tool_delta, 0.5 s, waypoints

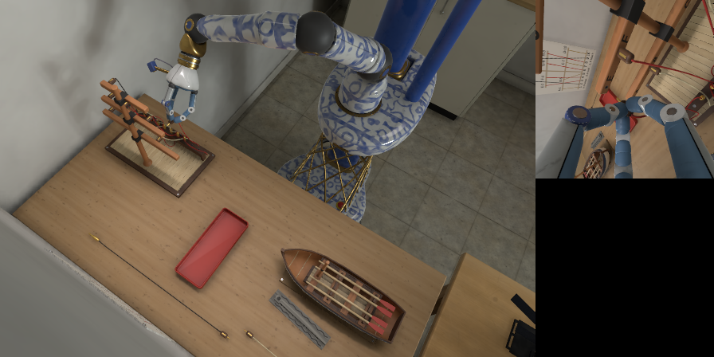R -223 884 660, -31 70 -65, 48 70 52, 3, tips 0 -4 142, 12 4 145, -12 4 145. Base. Camera 1152, 5 88 47, 100 -6 0

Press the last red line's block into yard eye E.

R500501498500500500497t500503498i480496489m520495489 B499500500
